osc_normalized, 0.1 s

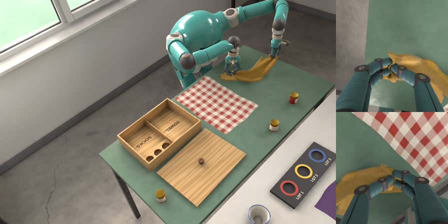R 426 -25 96, -1 -2 -100, -57 -82 2, 0, tips 0 -4 141, 12 8 145, -12 7 144. L 467 292 99, 0 1 -100, 38 -92 -1, 0, tips 0 5 141, 12 -8 144, -12 -7 144. Base. Camera 1594 -989 1368, -64 26 -72, 50 86 -13

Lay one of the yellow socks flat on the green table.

[-0.060, 0.010, -0.052, 0.000, 0.000, 0.000, 1.00, 0.000, 0.000, 0.000, 0.000, 0.000, 0.000, 0.000, 0.000, 0.000, -0.063, 0.005, -0.054, 0.000, 0.000, 0.000, 1.00, 0.000, 0.000, 0.000, 0.000, 0.000, 0.000, 0.000, 0.000, 0.000, 0.000, 0.000, 0.000]
